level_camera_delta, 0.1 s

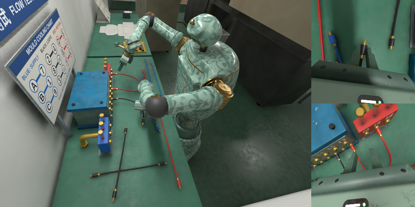R -195 583 849, -46 89 5, 10 0 99, 34. L -13 729 518, -2 88 -47, -100 0 4, 17. Base. Camera 790, 6 74 67, 100 -9 0

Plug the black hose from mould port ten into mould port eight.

R500500500 L481494513500519500483 B500500500
